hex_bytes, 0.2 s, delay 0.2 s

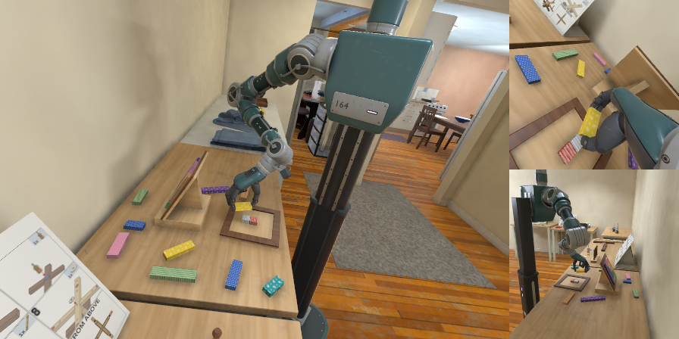R 36 478 678, 0 100 0, -95 0 -31, 55, tips 15 11 124, 23 80 126, 7 81 125, -10 43 56, -22 41 51. Base. Camera 577, 7 44 89, 99 -16 0

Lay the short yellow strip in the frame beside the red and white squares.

7247338A28058109B694B800800800800800800800800800800800800800800800800800800
